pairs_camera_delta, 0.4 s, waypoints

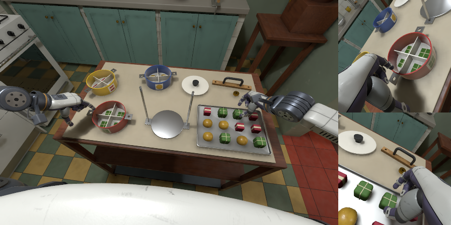R 318 -14 644, -23 48 84, 13 -84 52, 28, tips 15 17 124, 15 77 125, 6 44 74, -10 40 66, -21 39 60. L -360 12 605, 0 55 83, -66 62 -41, 60, tips 15 4 124, 15 -98 125, 6 -43 75, -10 -40 66, -21 -39 60. Base. Head 7 56. Camera 602, 0 -56 -83

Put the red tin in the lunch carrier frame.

R: position x=+0 y=+0 z=+0 grip=+1 thumb thumb_x=+0 thumb_y=-1 thumb_z=+0 index index_x=+0 index_y=+1 index_z=+0 middle middle_x=+0 middle_y=+0 middle_z=+1 ring ring_x=+0 ring_y=+0 ring_z=+0 little little_x=+0 little_y=+0 little_z=+0 | L: position x=+32 y=-3 z=-4 grip=+1 thumb thumb_x=+0 thumb_y=+0 thumb_z=+0 index index_x=+0 index_y=+0 index_z=+0 middle middle_x=+0 middle_y=+0 middle_z=+0 ring ring_x=+0 ring_y=-1 ring_z=+0 little little_x=+0 little_y=+0 little_z=+0 | head pan=+0.2 tilt=+0.0
